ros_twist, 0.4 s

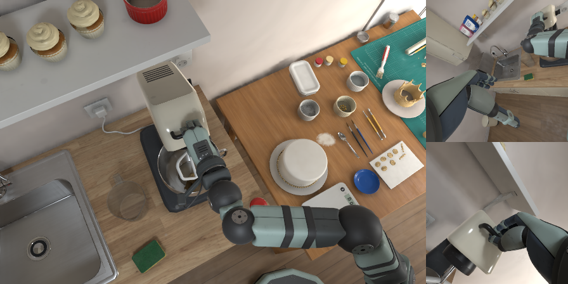R 655 -388 1351, 41 -50 -76, 49 -58 64, 0, tips 14 37 103, 18 45 104, 2 45 104, -11 49 102. L 345 -34 1561, 0 0 -100, -100 0 0, 81, tips 13 10 103, 18 -89 104, 3 -89 105, -11 -90 102. Camera 530 -106 2094, 7 -36 -93, -96 -29 4

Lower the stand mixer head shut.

right_twist: {linear: {x: -0.064, y: 0.077, z: -0.140}, angular: {x: 0.00, y: 0.00, z: -0.01}}
right_gripper: {position: 0.000}
right_thumb: {thumb_x: 0.000, thumb_y: 0.000, thumb_z: 0.000}
right_index: {index_x: 0.000, index_y: 0.000, index_z: 0.000}
right_middle: {middle_x: 0.000, middle_y: 0.000, middle_z: 0.000}
right_ring: {ring_x: 0.000, ring_y: 0.000, ring_z: 0.000}
left_twist: {linear: {x: 0.001, y: -0.001, z: 0.000}, angular: {x: 0.00, y: 0.00, z: 0.00}}
left_gripper: {position: 0.081}
left_thumb: {thumb_x: 0.000, thumb_y: 0.000, thumb_z: 0.000}
left_index: {index_x: 0.000, index_y: 0.000, index_z: 0.000}
left_middle: {middle_x: 0.000, middle_y: 0.000, middle_z: 0.000}
left_ring: {ring_x: 0.000, ring_y: 0.000, ring_z: 0.000}
